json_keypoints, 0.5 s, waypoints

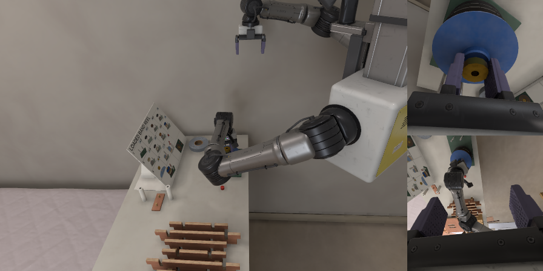R 546 29 574, 0 7 -100, -66 -75 -5, 94. L 542 197 127, 0 0 -100, 42 91 0, 33. Base. Camera -307 816 987, 70 -41 -59, -57 -81 -12
{"right": {"points": [546.3, 21.2, 693.6, 583.2, 71.9, 576.5, 508.3, -13.9, 571.2]}, "left": {"points": [541.9, 196.8, 247.4, 553.1, 220.8, 127.4, 530.7, 173.1, 127.3]}, "base": [0.0, 0.0, 0.000]}

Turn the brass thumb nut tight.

{"right": {"points": [546.4, 20.9, 693.8, 583.3, 71.6, 576.6, 508.3, -14.1, 571.4]}, "left": {"points": [542.2, 195.9, 247.7, 562.2, 196.0, 127.8, 522.5, 196.1, 127.7]}, "base": [-0.2, 0.1, 0.000]}
